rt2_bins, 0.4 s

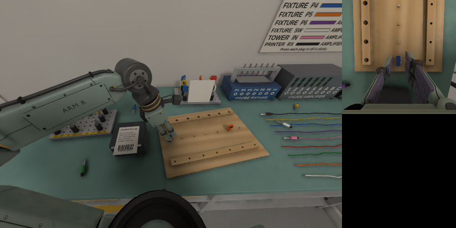R 516 -84 80, -1 -34 -94, -100 4 0, 28. Base. Camera 235 -20 451, 69 -18 -70, -25 -97 0

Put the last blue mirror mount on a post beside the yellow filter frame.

0 128 128 120 128 128 128 196 128 128 128
